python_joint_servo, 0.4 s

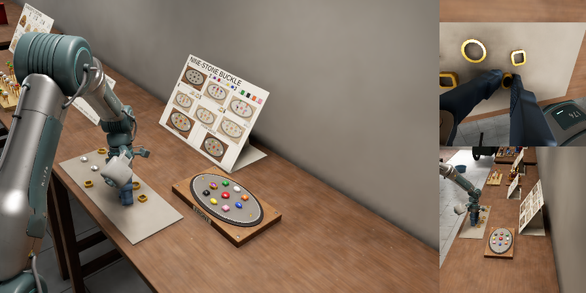R joints -30 42 97 -8 53 -113, 507 238 19, -11 -19 -97, -51 -83 23, 21. Torso joints 158. Base. Camera -77 -452 785, 71 46 -54, 58 -81 7
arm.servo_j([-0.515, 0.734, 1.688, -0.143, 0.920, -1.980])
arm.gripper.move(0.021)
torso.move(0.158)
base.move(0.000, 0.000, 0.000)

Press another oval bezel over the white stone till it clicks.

arm.servo_j([-0.512, 0.713, 1.685, -0.141, 0.946, -1.982])
arm.gripper.move(0.012)
